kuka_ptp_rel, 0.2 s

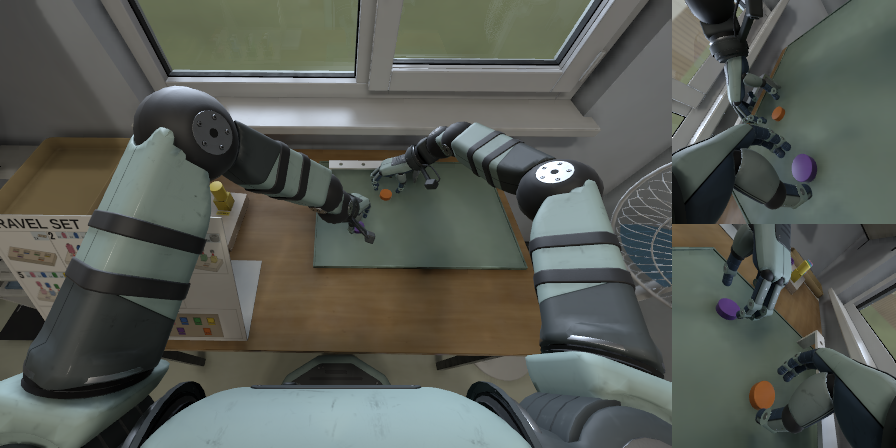R joints 94 22 53 50 24 -43 -109, 625 -147 805, 1 0 -100, 27 96 0, 48, tips 13 9 104, 19 70 105, 5 70 105, -8 33 56. L joints 117 -10 34 96 18 15 -16, 511 -57 803, 0 0 -100, -86 51 0, 47, tips 13 -9 104, 20 -69 105, 6 -69 105, -9 -34 56. Torso joints 679. Base. Head 0 57. Camera 125 -1 1399, 54 0 -84, 0 -100 0

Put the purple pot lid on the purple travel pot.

R: PTP_REL {A1 -2.52, A2 -1.08, A3 -0.49, A4 -2.48, A5 -1.79, A6 -0.16, A7 -0.14}
R: GRIP(38.7)
R: SET_thumb({thumb_x 0.0, thumb_y 3.0, thumb_z 0.0})
R: SET_index({index_x 0.0, index_y -3.0, index_z 0.0})
R: SET_middle({middle_x 0.0, middle_y -3.0, middle_z 0.0})
L: PTP_REL {A1 -2.41, A2 -0.75, A3 -0.98, A4 -1.54, A5 -0.61, A6 1.06, A7 -0.44}
L: GRIP(37.4)
L: SET_thumb({thumb_x 0.0, thumb_y -3.0, thumb_z 0.0})
L: SET_index({index_x 0.0, index_y 3.0, index_z 0.0})
L: SET_middle({middle_x 0.0, middle_y 3.0, middle_z 0.0})
